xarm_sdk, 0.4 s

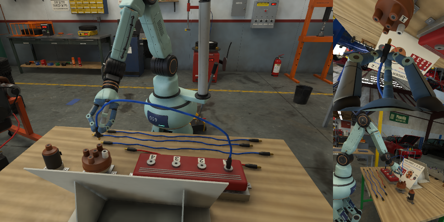R 516 82 193, 69 32 -65, -39 92 3, 7, tips 0 -24 146, 5 1 147, -5 2 147. Base. Camera 901 594 555, -76 -48 -44, -53 85 -1
arm.set_servo_cartesian([515.7, 82.3, 192.7, 177.6, 49.3, -158.6])
arm.set_gripper_position(42)
arm.move_thumb(0.0, -23.8, 145.6)
arm.move_index(5.2, 1.4, 146.8)
arm.move_middle(-5.0, 1.7, 147.1)
base.move(0.0, 0.0, 0.0)

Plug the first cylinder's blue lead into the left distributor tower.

arm.set_servo_cartesian([519.3, 101.1, 172.0, 174.8, 49.6, -159.8])
arm.set_gripper_position(127)
arm.move_thumb(0.0, -3.9, 136.3)
arm.move_index(-22.2, -12.9, 124.4)
arm.move_middle(23.2, -12.8, 123.8)
base.move(-0.1, 0.1, 0.0)
